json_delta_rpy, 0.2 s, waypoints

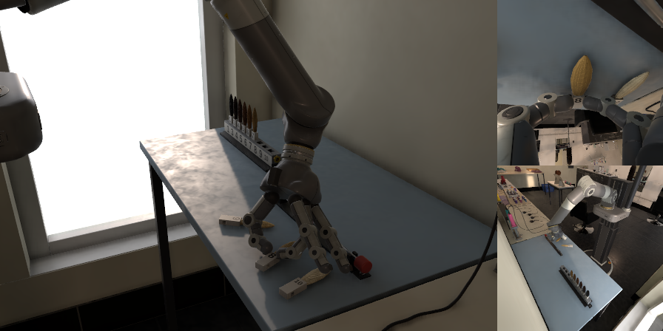R 498 -191 16, -46 -31 -83, 37 -92 14, 12, tips 0 -22 158, 30 126 156, 0 14 160, -30 120 161. Camera 130 -786 500, 43 81 -40, 88 -48 -2

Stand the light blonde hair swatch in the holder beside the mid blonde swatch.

{"arm": {"position": {"x": 2.3, "y": 4.4, "z": 17.5}, "rotation": {"roll": 1.6, "pitch": -4.0, "yaw": -0.1}, "grip": 0.00, "thumb": {"thumb_x": 0.0, "thumb_y": 10.5, "thumb_z": -5.6}, "index": {"index_x": 0.0, "index_y": 0.1, "index_z": -0.1}, "middle": {"middle_x": 0.0, "middle_y": -16.7, "middle_z": -9.4}, "ring": {"ring_x": 0.0, "ring_y": 3.7, "ring_z": -3.5}}}
